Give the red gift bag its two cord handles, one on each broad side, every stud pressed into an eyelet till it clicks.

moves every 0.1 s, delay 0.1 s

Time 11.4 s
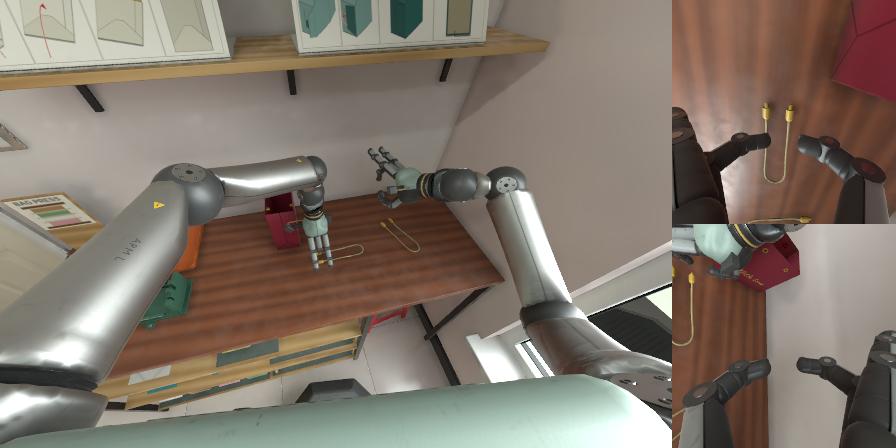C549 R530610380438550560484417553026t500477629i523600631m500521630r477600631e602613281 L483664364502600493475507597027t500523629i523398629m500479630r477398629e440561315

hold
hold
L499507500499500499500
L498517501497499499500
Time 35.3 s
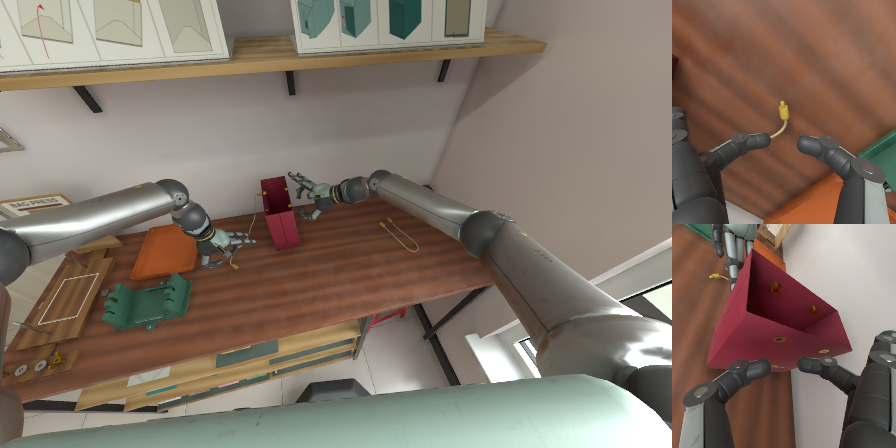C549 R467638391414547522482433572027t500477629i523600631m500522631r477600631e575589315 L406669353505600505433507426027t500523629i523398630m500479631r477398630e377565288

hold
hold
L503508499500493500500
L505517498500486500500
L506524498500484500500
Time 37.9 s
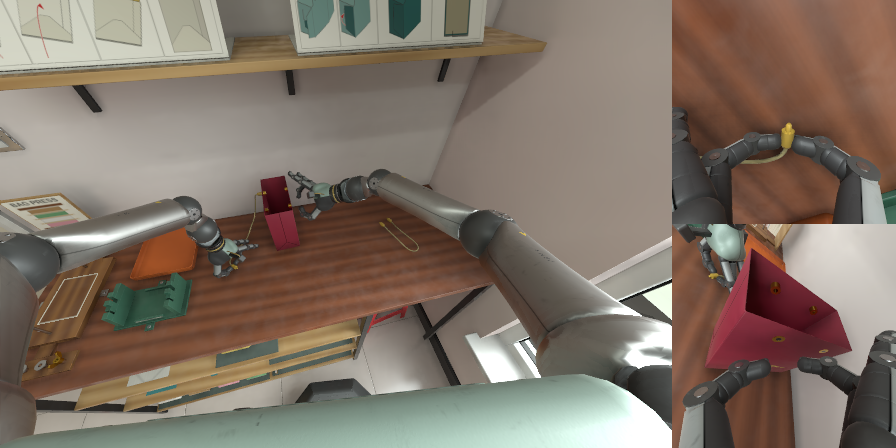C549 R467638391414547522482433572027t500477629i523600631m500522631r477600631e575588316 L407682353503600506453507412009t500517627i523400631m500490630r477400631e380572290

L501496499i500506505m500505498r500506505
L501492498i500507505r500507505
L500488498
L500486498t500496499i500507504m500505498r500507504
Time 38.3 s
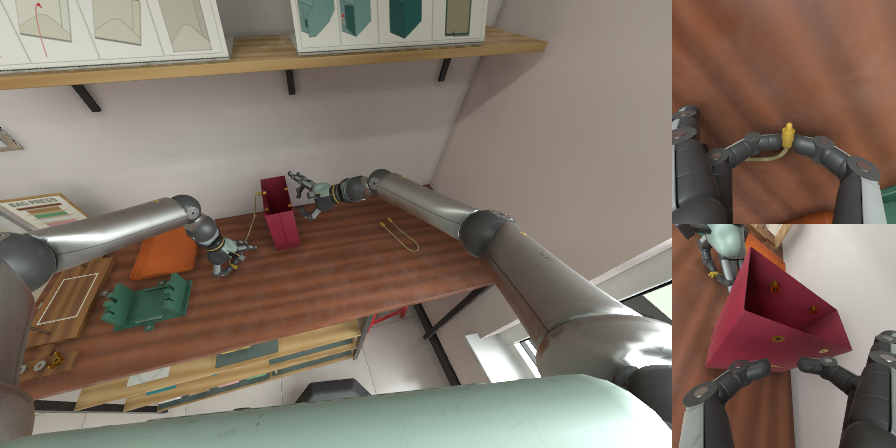C549 R467638391414547522482433572027t500477629i523600631m500522631r477600631e575588315 L407680353503600506453507412009t500517628i523407637m500491630r477407637e380571289

L501487499i500507504r500507504
L501491500i500507504r500507504
hold
hold
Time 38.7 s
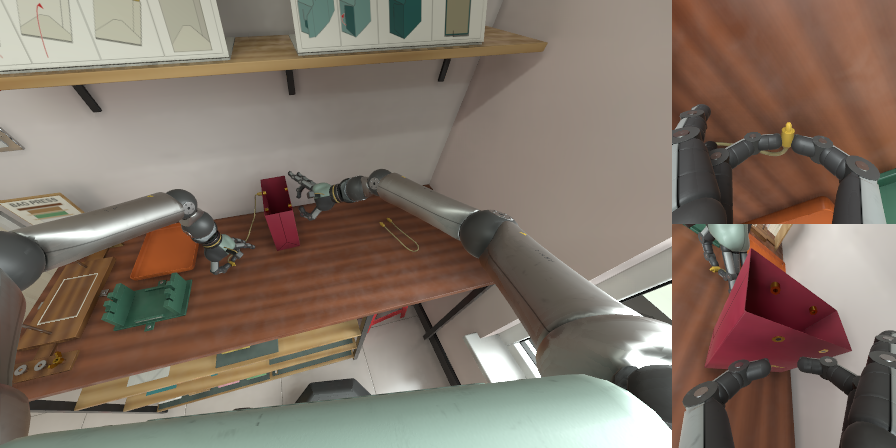C549 R467638391414547522482433572027t500477629i523600631m500522631r477600631e575588315 L407676353503600507453507412008t500516628i523415641m500491631r477415641e378569288

hold
L499488504506495498500t500495498m500508496
L496475509511489496500t500490495i500498499m500516491r500498499
L492463509513487495500t500485491i500499500m500523483r500499500
L491456506514487496500t500484490i500502501m500525481r500502501
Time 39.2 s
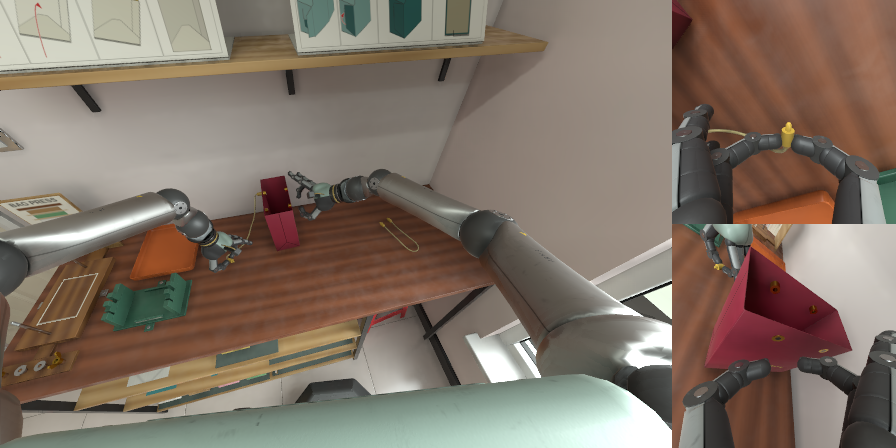C550 R467638391414547522482433572027t500477629i523600631m500522631r477600631e575588315 L406671355505599515461515409007t500516628i523416642m500491631r477416642e374567283

L491453496514487498500t500483489i500505502m500525481r500505502
L494453489514487499500i500504502r500504502e477485464
L504457499514487499500i500504502r500504502e488487480
L516464515513486499500
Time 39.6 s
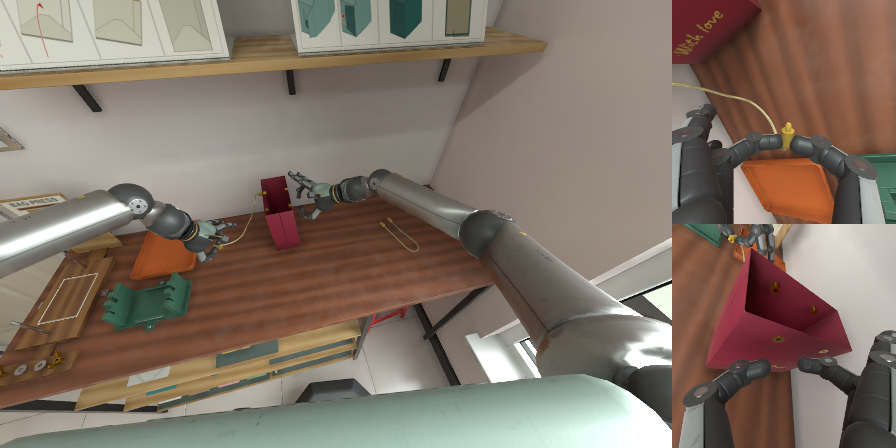C549 R467638391414547522482433572027t500477629i523600631m500522631r477600631e575588315 L403652355504593536480536409005t500515628i523419644m500492630r477419644e363561269

L524476529513486499500
L529486537513486498500
L530492537513486498500
L530494533514487498500
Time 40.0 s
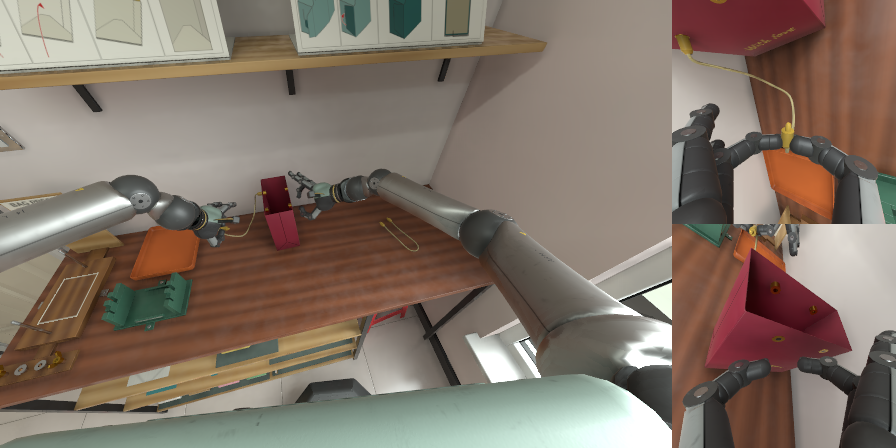C549 R467638391414547522482433572027t500477629i523600631m500522631r477600631e575588316 L411640367497584554500554416005t500515628i523421645m500492630r477421645e365561273

L532495526515487498500
L531497517513488498500e521512524
L526498509508492498500e518506520
L518499505
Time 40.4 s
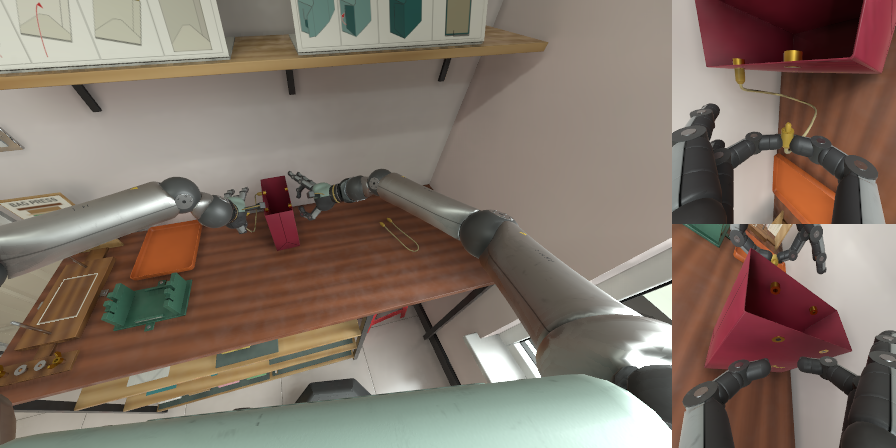C549 R467638391414547522482433572027t500477629i523600631m500522631r477600631e575588315 L424638379488572568517569429005t500515628i523421645m500492630r477421645e374566284

L510499502501500500500
hold
L501499498
hold
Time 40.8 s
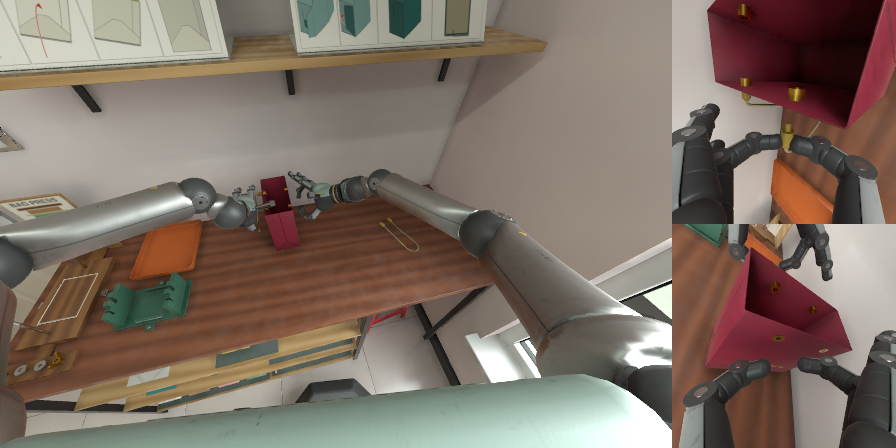C549 R467638391414547522482433572027t500477629i523600631m500522631r477600631e575588315 L429638381486571569519571432005t500515628i523421645m500492630r477421645e377566287

hold
hold
hold
hold
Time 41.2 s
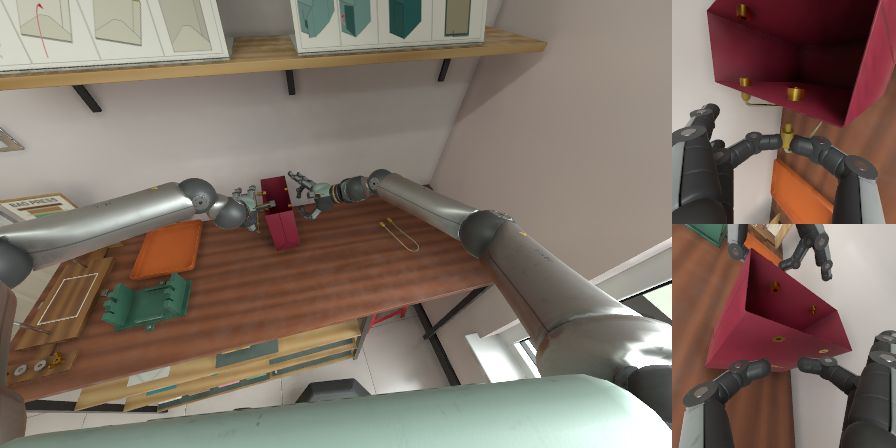C549 R467638391414547522482433572027t500477629i523600631m500522631r477600631e575588315 L429638381486571569519571432005t500515628i523421645m500492630r477421645e377567287

hold
hold
hold
hold
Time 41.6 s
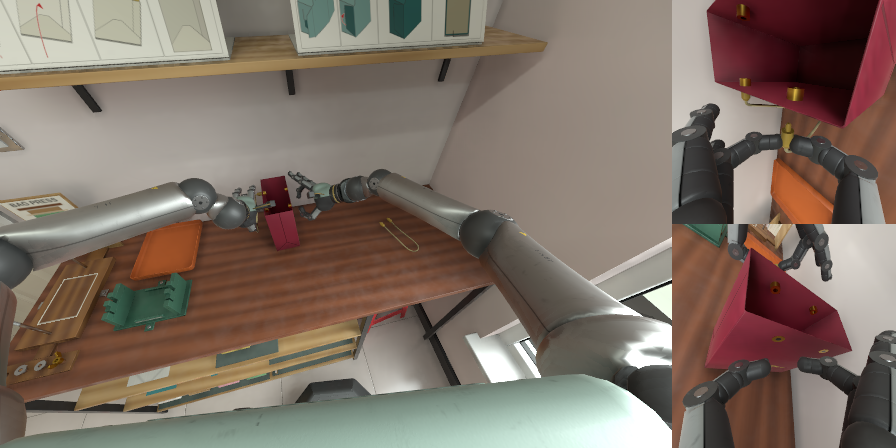C549 R467638391414547522482433572027t500477629i523600631m500522631r477600631e575588315 L429638381487571569519571432005t500515628i523421645m500492630r477421645e377567287

hold
hold
R497499497 L505498499
R494499495 L509498499500499501500
R492499494500499500500 L511498499
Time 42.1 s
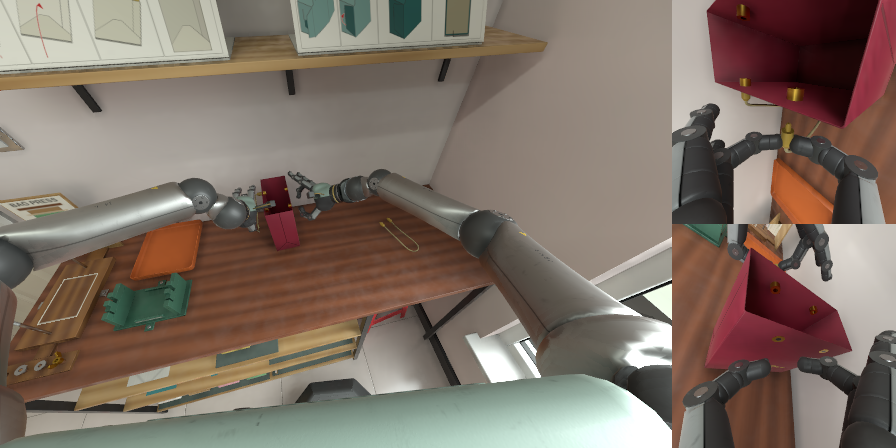C549 R466638391414547522482433572027t500477629i523600631m500522631r477600631e575588315 L429638381486571569519571432005t500515628i523421645m500492630r477421645e377567288

R493499495 L511499500500499501500
R494499496 L509499500500499501500
R496499496 L507499499
R497499497 L506499499
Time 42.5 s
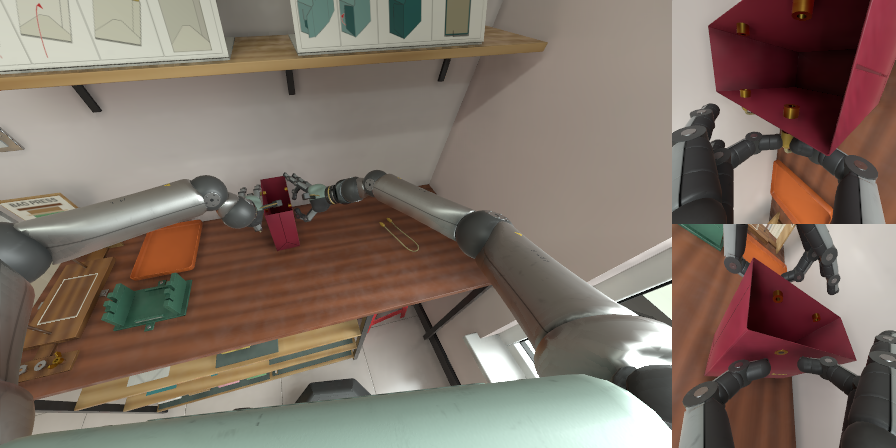C549 R463638389414547521481433572027t500477629i523600631m500522631r477600631e573589315 L433638381485570569519571432005t500515628i523421645m500492630r477421645e381568291

L505499500
R498499498 L505498501
R497499497 L507498501
R494498496 L509498500500500500500
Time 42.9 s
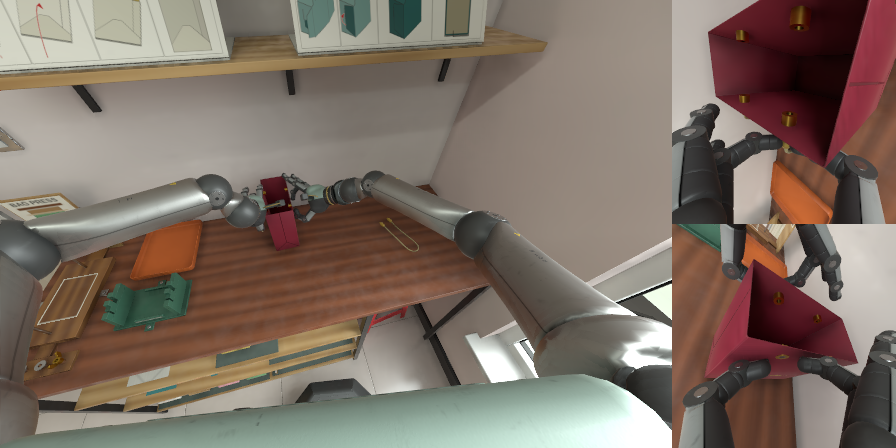C549 R462638389414547521481433572026t500477629i523600631m500522631r477600631e573589315 L435638381484571569519571432005t500515628i523421645m500492630r477421645e383568292

R491498495 L511498500
R489498494t500499501i500502498m500499500r500502498 L512498501
R488498494t500501500i500501499m500496499r500501499 L512499501
Rt500503500i500498501m500492498r500498501
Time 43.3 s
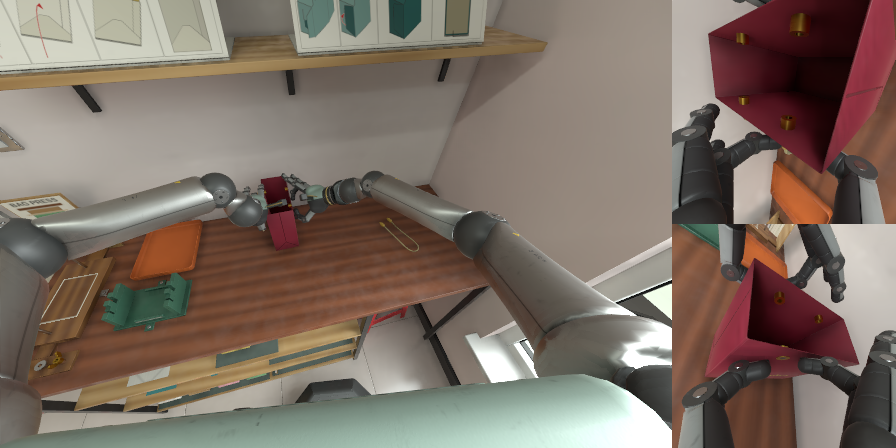C549 R462638389415548522481433572027t500477627i523600631m500522630r477600631e572589315 L436638382483571569519571432005t500514628i523421645m500492630r477421645e384568294

Rt500506499i500496504m500488496r500496504 L510498500t500484491i500501500m500526480r500501500
Ri500494505m500491497r500494505
Rt500503501i500495504m500497499r500495504
R495495497t500495504i500506495m500509504r500506495 L507499499
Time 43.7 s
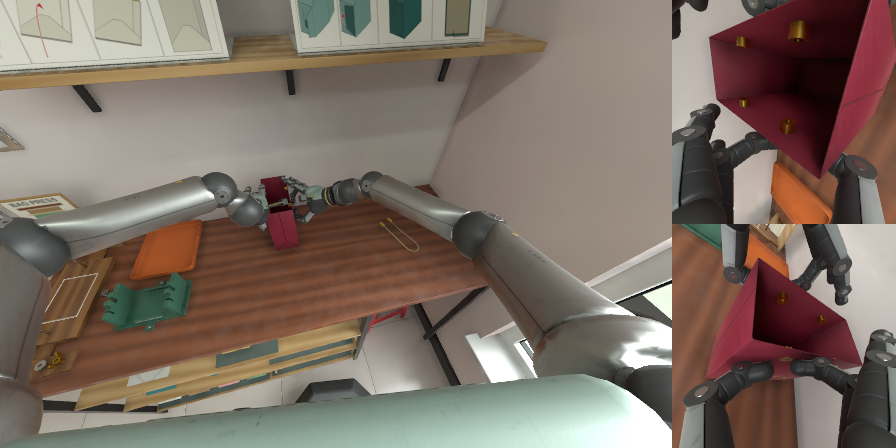C549 R461639388415548521480433572013t500482624i523595636m500512626r477595636e572589315 L437638382483571569519571432005t500514628i523422645m500491631r477422645e384569294

R499495498t500493506i500506495r500506495 L505499498
R502495499t500492507 L503499497
R505497500i500504497m500506502r500504497 L500499497
R508498501t500495504i500504496m500503501r500504496 L498498498
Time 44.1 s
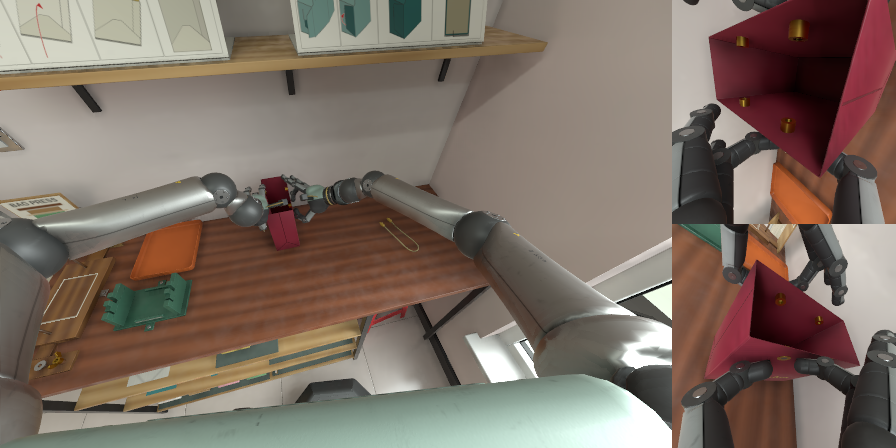C549 R462638388414547521481433572023t500478628i523598633m500519630r477598633e573589315 L437638382484571569519571432005t500514628i523422645m500492631r477422645e384569293

R509499502500500500500t500498502m500501501 L497498498
R507499501t500501499i500503497r500503497
Rt500502498m500499500
Rt500503498
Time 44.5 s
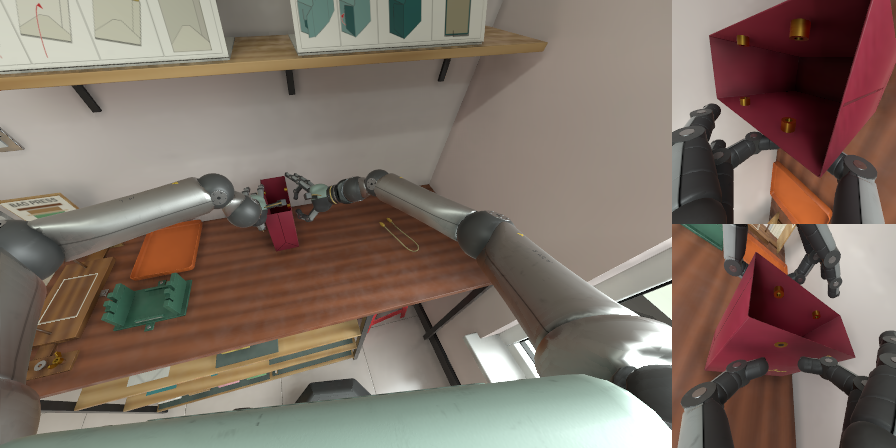C549 R465638389414547521481433572030t500475631i523601630m500522631r477601630e574589315 L436638381484571569519571432005t500514628i523422645m500492631r477422645e383569293

Rt500502499
R502498499 Lt500488493m500521486
R509498500 Lt500496498m500508496
R518496502 Lt500501500m500501500
R528493505 L501499499m500500499
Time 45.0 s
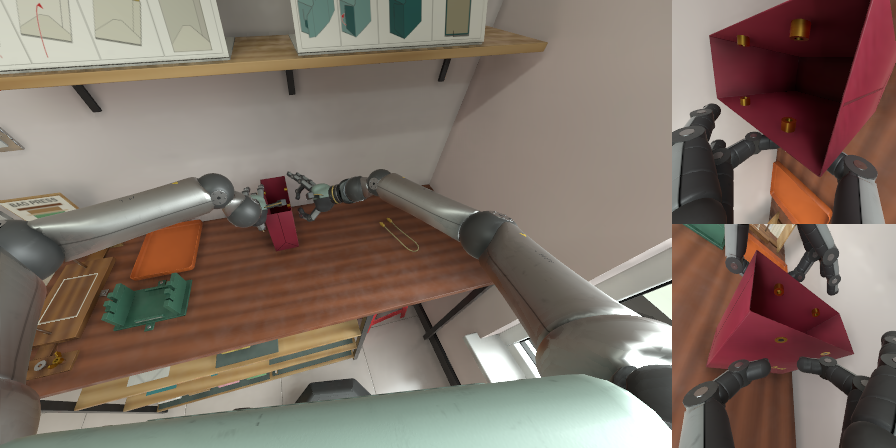C549 R467638390414547521481433572026t500477629i523602629m500521631r477602629e575589315 L436638381484571569519571432007t500515629i523422645m500491632r477422645e383569293

R534490507 Lt500500499m500500499
R532489508e515488501 L500496495t500500499m500500499
R524490506 L499492491t500502499m500498499e497495499
R512493503 L491489487t500507500i500492496m500492499r500492496e493491494
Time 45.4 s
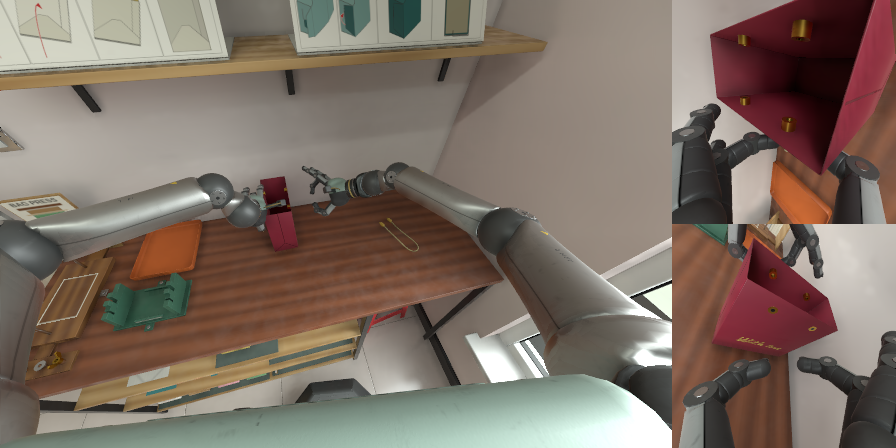C549 R480634393414547521481433572026t500477629i523602629m500521631r477602629e583586314 L436637380484571569519571432010t500517629i523422645m500489632r477422645e382568292

L485489484500501500500t500511500i500486493m500488499r500486493e485493487
L494492484499507501500t500508501i500482490m500490500r500482490e485495486
L507496489498514501500t500503500i500484490m500495500r500484490
L511499502498517498500t500499500i500489491r500489491
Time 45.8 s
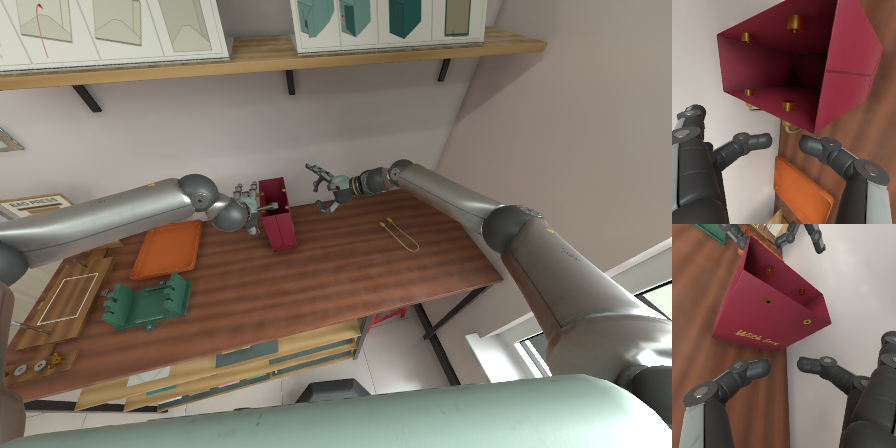C549 R482633394414547521481433572026t500477629i523602629m500521631r477602629e585584314 L433634374488571569514570430028t500525629i523407637m500479631r477407637e377565288

L508502514499518494500t500498500i500493494r500493494
R501499499 L496502521501517491500
L485502523503516489500
L479501524504516487500i500496496r500496496
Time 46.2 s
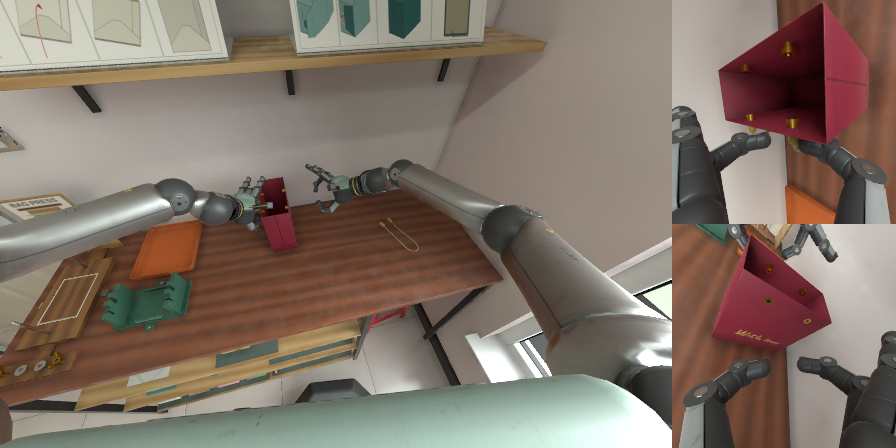C549 R482633394414547521481433572026t500477629i523602629m500521631r477602629e584584314 L434635381513571569502569428027t500524629i523401633m500479631r477401633e371565281

L478501523505515487500
L478501522508513487500t500499500i500497498
L479502522509511487500
L481503521511509487500i500496496e505514503
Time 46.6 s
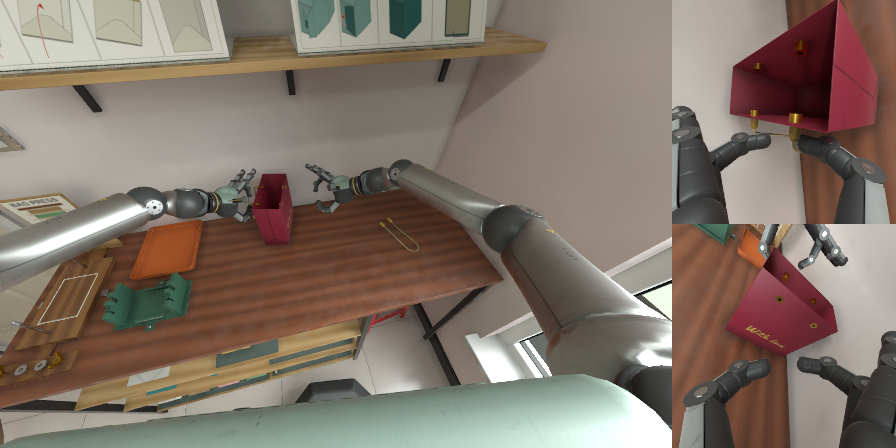C549 R482633394414547521481433572026t500477629i523602629m500521631r477602629e585584314 L426636391540560569501575434027t500523629i523401632m500479631r477402633e368568275

L486503520512508487500
L495505515514506487500
L506505511514504488500i500499499r500496496
L510505505509502493500
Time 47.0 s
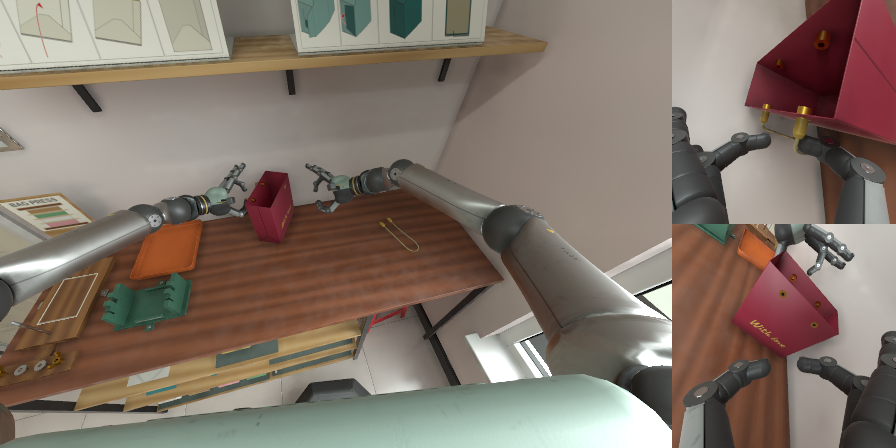C549 R482633394414547521481433572026t500477629i523602629m500521631r477602629e585584314 L422637399557538573510585448027t500523629i523398629m500479631r477402633e370575276

L509502502
hold
L502499499r500496496
L501499499
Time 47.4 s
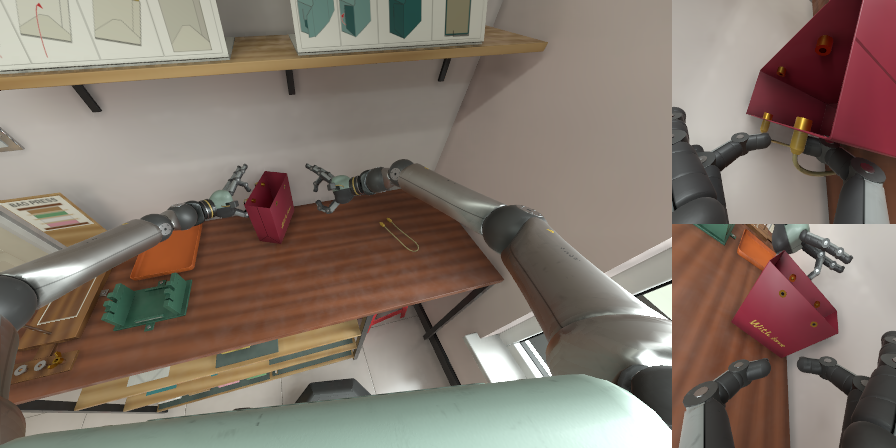C549 R482633394414547521481433572026t500477629i523602629m500521631r477602629e585584314 L425638401560532574513587452027t500523629i523398629m500479631r477402633e373581277

hold
hold
Lr500496496
hold
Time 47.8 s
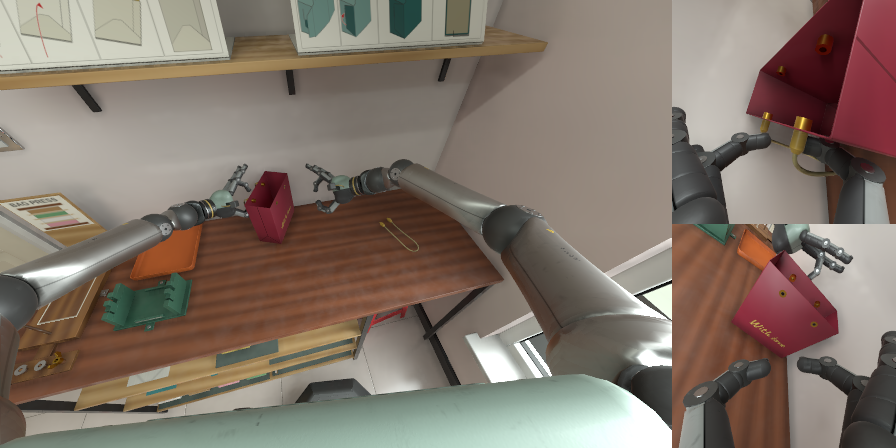C549 R482633394414547521481433572026t500477629i523602629m500521631r477602629e585584314 L425638401559532574513587452026t500523629i523398629m500479631r477402633e373581277

hold
hold
Lr500496496
hold
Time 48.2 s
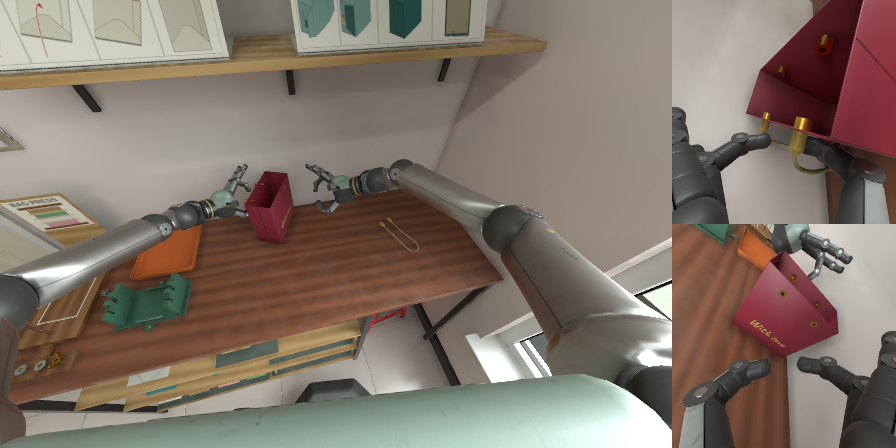C549 R482633394414547521481433572026t500477629i523602629m500521631r477602629e585584314 L425638401559532574513587452026t500523629i523398629m500479631r477403634e373581277

hold
hold
Lr500496497
hold
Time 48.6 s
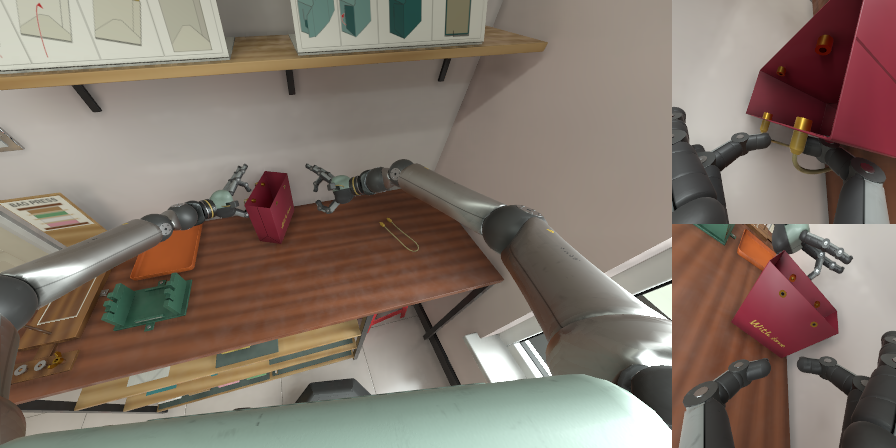C549 R482633394414547521481433572026t500477629i523602629m500521631r477602629e585584314 L425638401559532574513587452026t500523629i523398629m500479631r477403634e373581277

hold
Lr500496496
hold
Lr500496497
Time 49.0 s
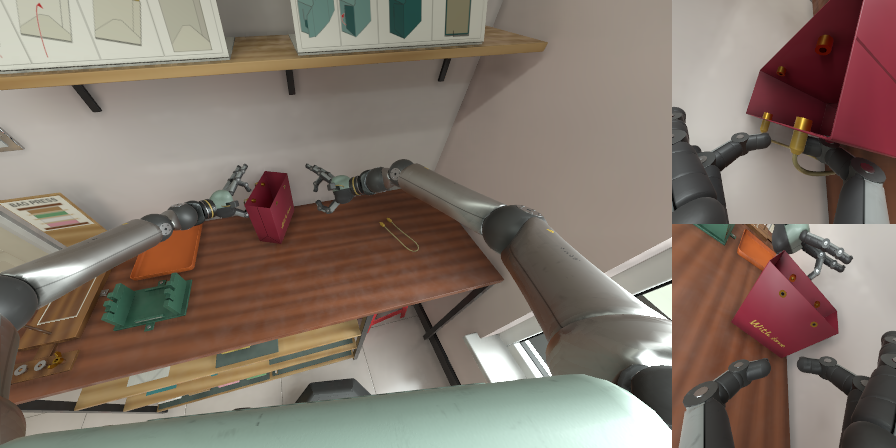C549 R482633394414547521481433572026t500477629i523602629m500521631r477602629e585584314 L425638401559532574513587452026t500523629i523398629m500479631r477400632e373581277

hold
hold
hold
hold
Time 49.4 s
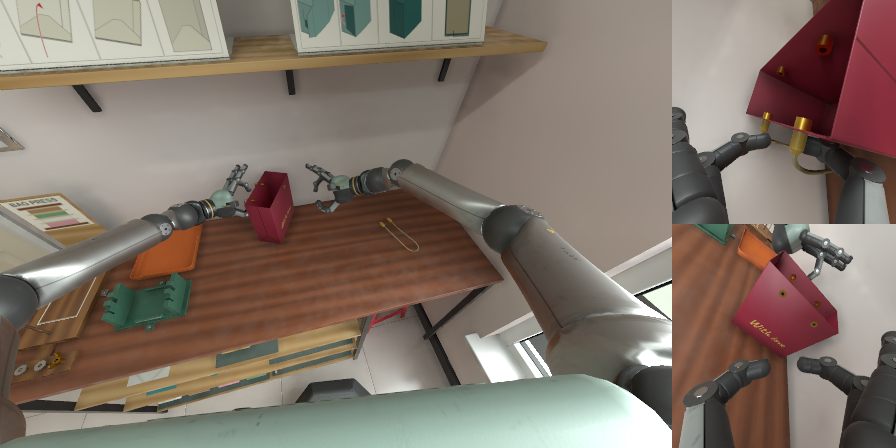C549 R482633394414547521481433572026t500477629i523602629m500521631r477602629e585584314 L425638401559532574513587452026t500523629i523398629m500479631r477397629e373581277

hold
hold
hold
R494500498501503500500 L501499498499503500500
R485501497501506500500 L501500496498506499500
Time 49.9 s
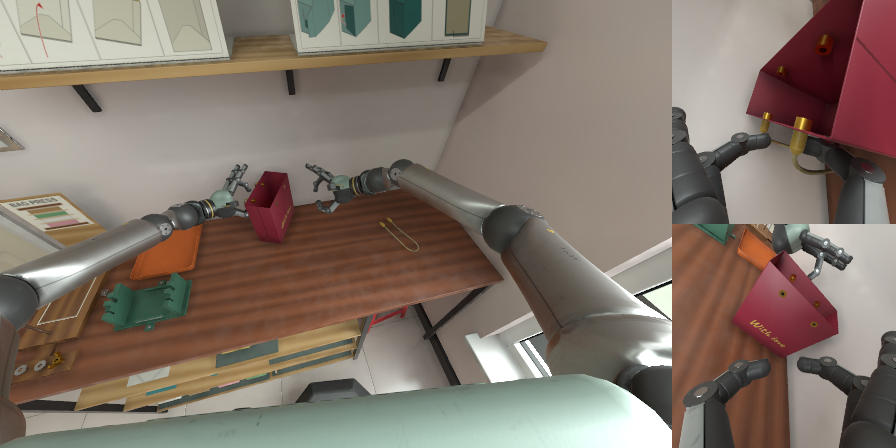C549 R482633394414547521481433572026t500477629i523602629m500521631r477602629e585584314 L425638401560532573513587452026t500523629i523398629m500479631r477397629e373581277

R474503495500510500500 L501500494498510499500
R467504494500514500500 L501501493497513500500
R462506492500516500500 L501500493496515500500
R463505494500516500500 L501499493496515500500
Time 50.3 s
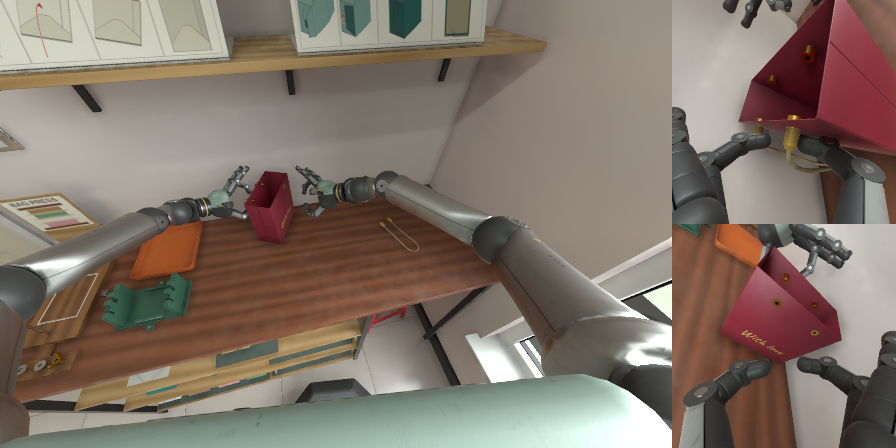C549 R470635393419547535493433574026t500477629i523602629m500521631r477602629e582590313 L425639399571534562505585447026t500523629i523397629m500479631r477397629e375579280

R465505494500515500500e474514499 L501498493496515500500
R469503495500514500500e474510499 L501497493497513500500
R475503494500511500500 L502497494497510500500
R482502495501508500500 L502498495498508500500
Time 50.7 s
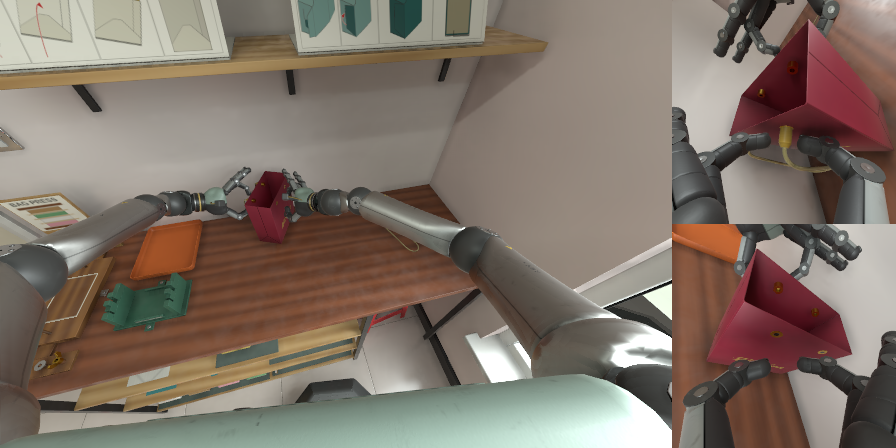C549 R455638391429548551509433574026t500477629i523602629m500521631r477602629e572597311 L425639396582537544494582443026t500523629i523397629m500479631r477397629e381577288

R489500498501505500500 L503498497
R492499499 L504498498
R496499500500500500500 L504498498
R497499499 L504498498
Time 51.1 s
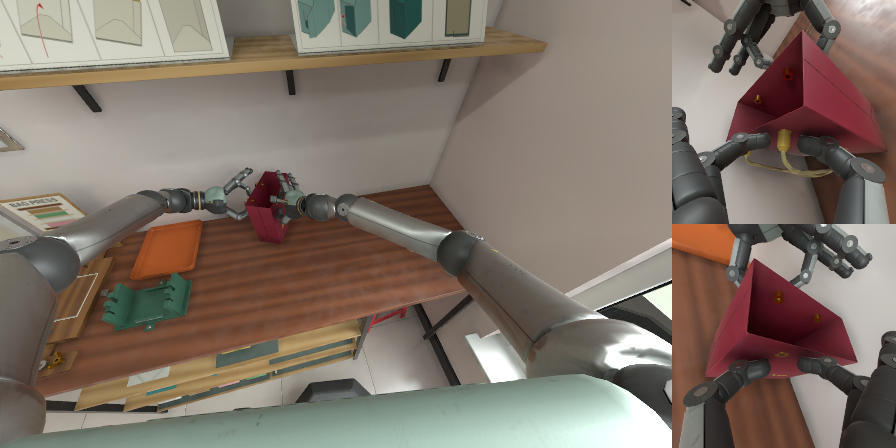C549 R450638391432548556513433573026t500477629i523602629m500521631r477602629e566599311 L426639395584537539491581442026t500523629i523397629m500479631r477397629e384576291

R498499500 L504498498
L506498498
R499498499
Lt500501501
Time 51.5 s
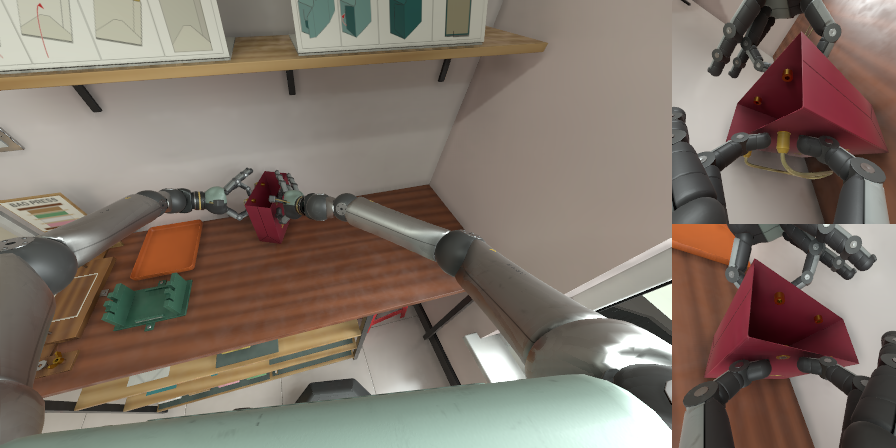C549 R449638391432548555512433573026t500478628i523602629m500521631r477602629e565599311 L426639395584538540491581442026t500522628i523397629m500479630r477397629e383576291

R498498499t500499501
hold
Lt500501502
hold
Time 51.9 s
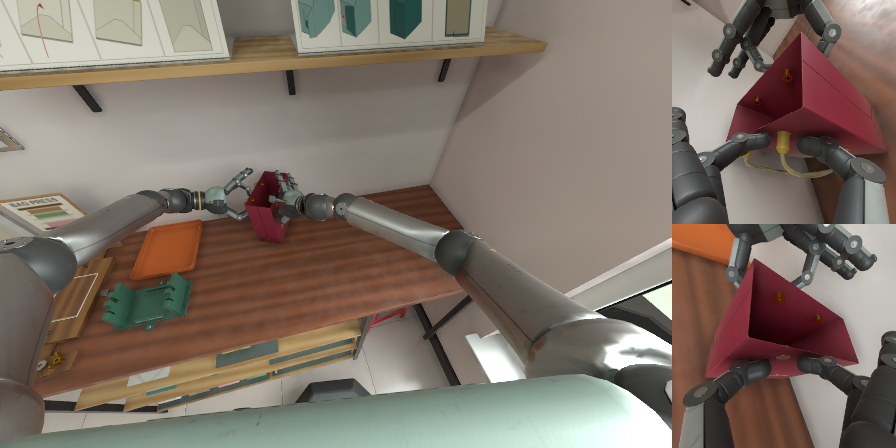C549 R449638391432548555512433573025t500478628i523602629m500521631r477602629e565599311 L426639395584538539491581442026t500522628i523397629m500479630r477397629e383576290

hold
Rt500498502
hold
hold
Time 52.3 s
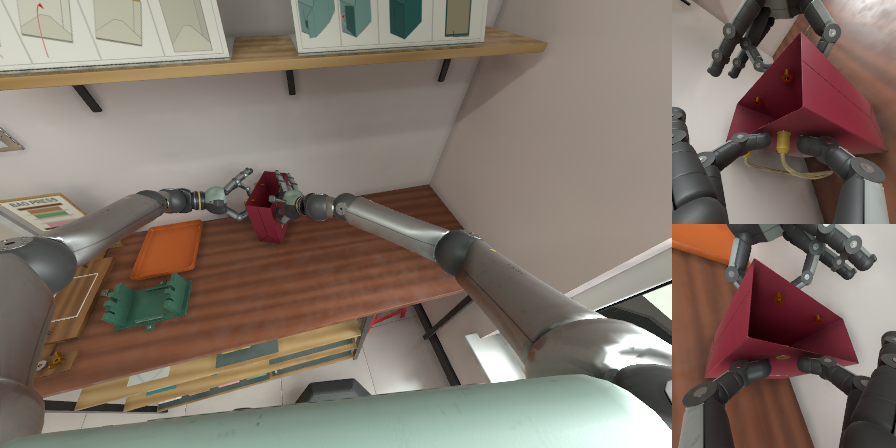C549 R449638391432548555512433573025t500478628i523602629m500521631r477602629e565599311 L426639395584538539491581442026t500522628i523397629m500479630r477397629e383576290

Lt500502502
hold
Rt500498503
hold
Lt500502503
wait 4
R498497499t500497503 L506498499
R499496498 L507497498
R501496497500498501500 L509497495500498500500
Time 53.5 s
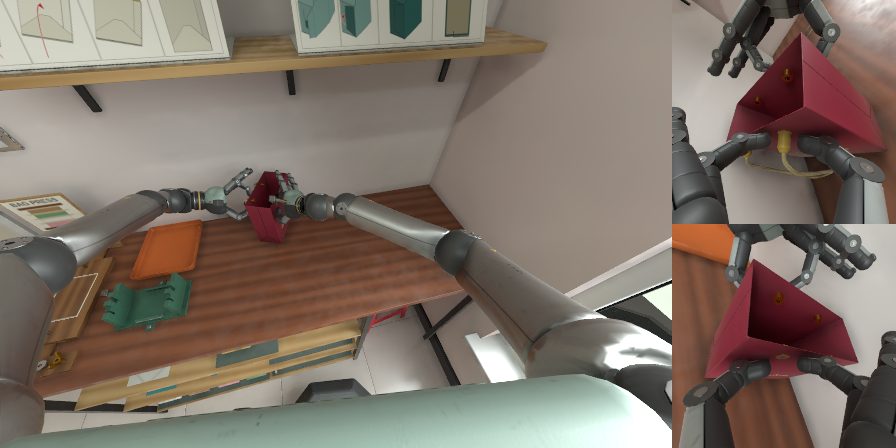C549 R449638391432548555512433573026t500477629i523602629m500521631r477602629e565599311 L426639395584538539491581442027t500523629i523397629m500479630r477397629e383576291

R504497494500495500500 L512497491500496500500
R509497491500492500500 L516498485500493499500
R512497489500490501500t500498502 L520498480500490499500
R515497488500488501500 L523498476500488500500t500502501
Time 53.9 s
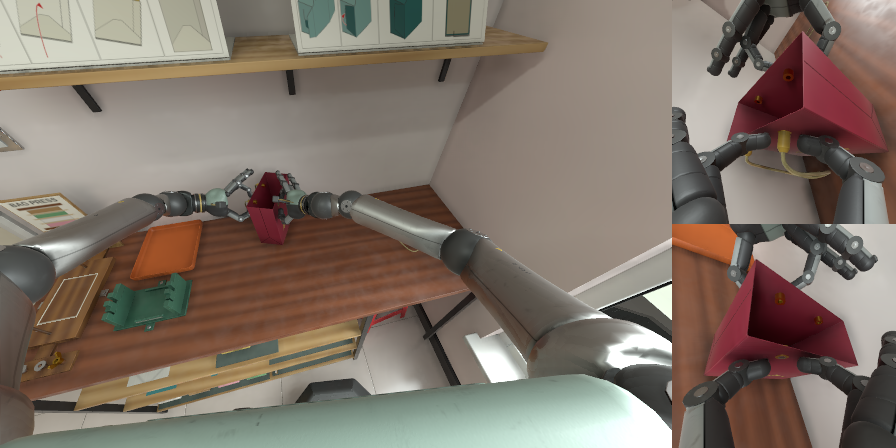C549 R452638389429549551507433574026t500477629i523602629m500521631r477602629e569598311 L428638392581538544494581441026t500523629i523397629m500479630r477397629e377575284

R515497487500487501500 L524497475500487500500e481503473
R515498487500486501500 L525498476500487499500e485502476
R514498488500487501500e511490503 L523498478500488499500
R511499490500489501500t500498501e508491503 L520499481500490499500
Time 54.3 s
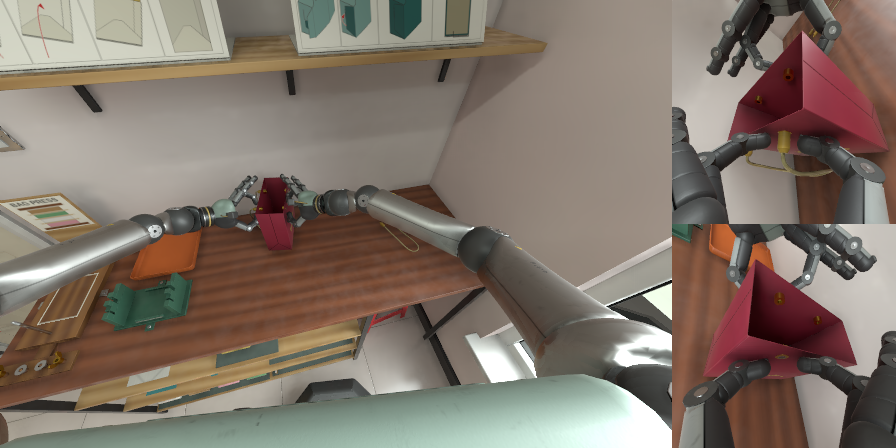C549 R459638385421548537494433574026t500477629i523602629m500521631r477602629e577595311 L436638383571538559505581441027t500523629i523397629m500479630r477397629e367575271

R508499492500492501500 L517499486501492499500t500501502
R504501493500494501500 L513500490501495499500
R501500495 L510500494500497499500
R499500496500498500500
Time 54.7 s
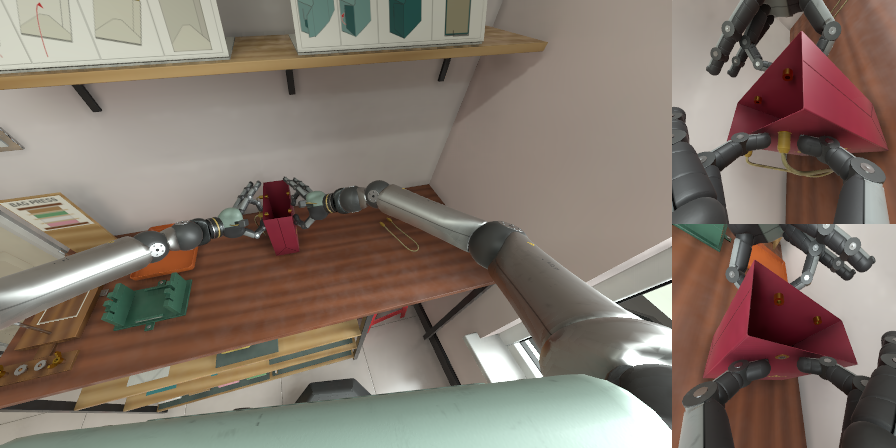C549 R463638382416548527485433573026t500477629i523602629m500521631r477602629e581593312 L440638377564538567512581442027t500523629i523397629m500479630r477397629e364576266

R499499497
R500499498 L503498499
R504499499 L499498497
R509498500 L493499495
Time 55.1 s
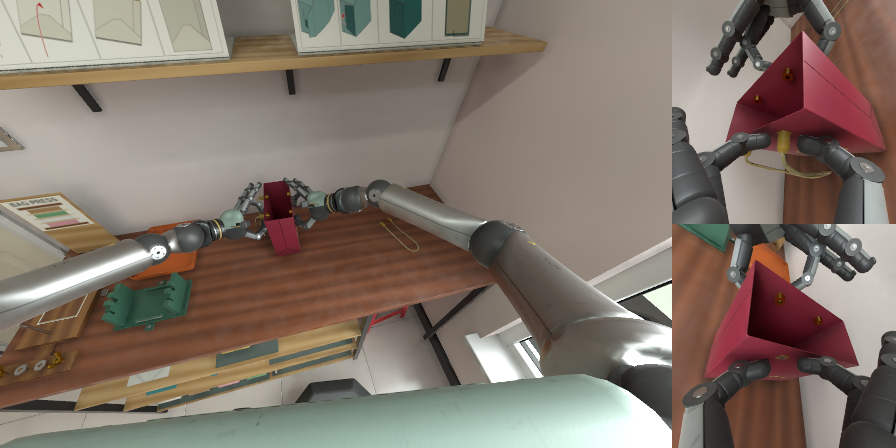C549 R464638381416548526484433572026t500477629i523602629m500521630r477602629e581592312 L441638376563538567513580442026t500523629i523397629m500479630r477397629e364576265

R516497502t500500501 L488500492t500501500
R522496502t500501499 L482499490t500499499
R526495502 L479499488
R524494501 L480499488t500499499
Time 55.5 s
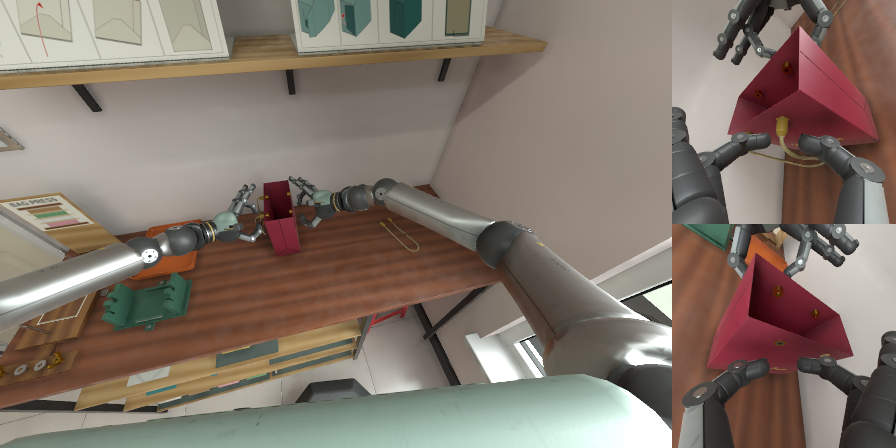C549 R470637382416548526484433572027t500476630i523602629m500521630r477602629e585592311 L436638373563538567514580442027t500524630i523397629m500479630r477397629e362575261

R519494501 L485499491
R511496500t500501500 L492499495
L498499498
hold
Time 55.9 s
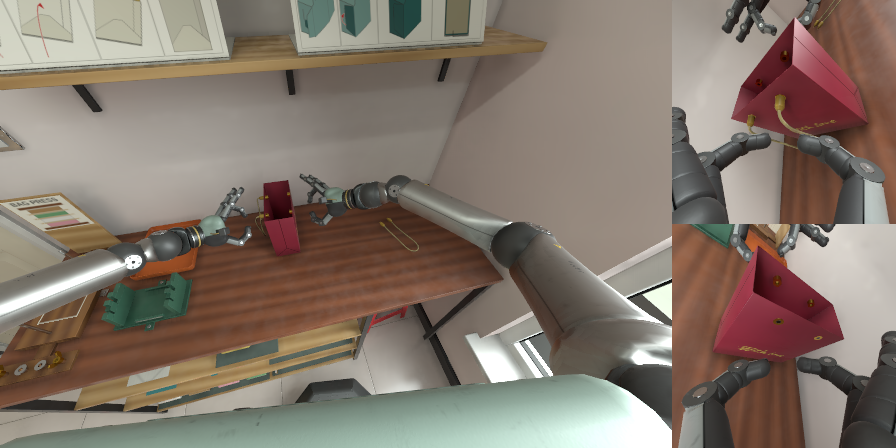C549 R477635383416548526484433572027t500477629i523602629m500521630r477602629e590590310 L429639370563538568514580442027t500523629i523397629m500479630r477397629e360574257

hold
R501499499 L501498499
hold
R501498499e500501502 L501498499e500503501
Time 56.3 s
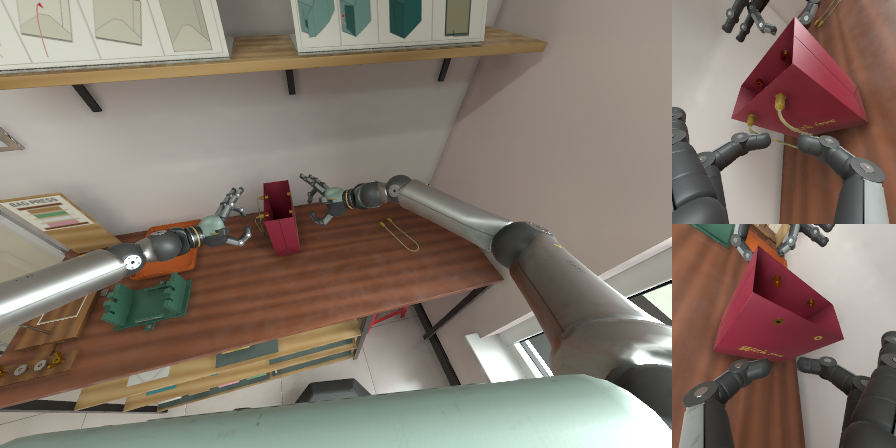C549 R477635383416548526484433572026t500477629i523602629m500521630r477602629e590590309 L429638370563538568514580442027t500523629i523397629m500479630r477397629e360574257

Re501505503 Le498506500
Re502509503 Le498509499
Re502510503 Le498511498
Re501510503 Le498511498
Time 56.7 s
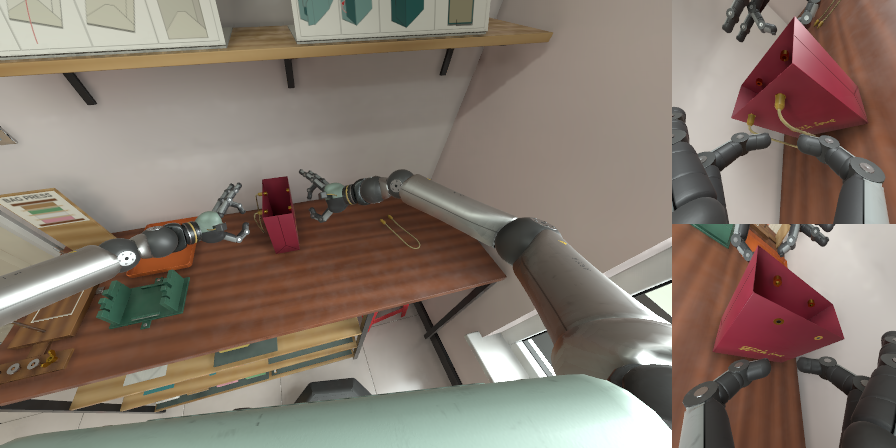C549 R477630383416548526484433572026t500477629i523602629m500521630r477602629e591587310 L429633370563538568514580442027t500523629i523397629m500479630r477397629e359570256

Re501510503 Le498511498
R501499499e500509503 Le499510499
Re499507502 Le500508500
R501500499 L501499500
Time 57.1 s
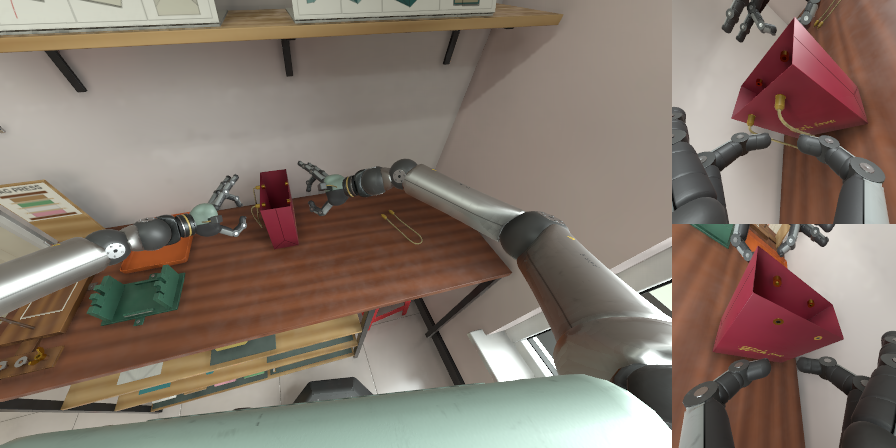C549 R477623383416548526484433572026t500477629i523602629m500521630r477602629e592584311 L429626370563538568514580442027t500523629i523397629m500479630r477397629e358568254

R501500499
hold
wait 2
R503499499 L502499499
R506499499500501500500 L505499501 B500500503
